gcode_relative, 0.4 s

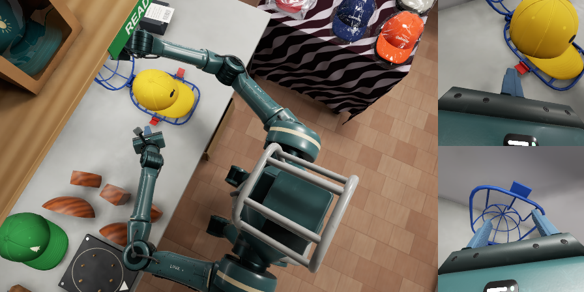R 747 -310 296, 85 -8 -51, 23 -83 51, 84. L 566 -125 54, 51 -58 -63, -79 -61 -8, 0. Base. Camera 188 68 1108, 8 -22 -97, -93 -37 1

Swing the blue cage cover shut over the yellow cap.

T1 G91 G1 X8.5 Y-0.9 Z11.2 A-0.9 B0.1 C1.4 S84.4
T2 G91 G1 X0.1 Y2.3 Z0.3 A-0.4 B0.5 C0.9 S0.4
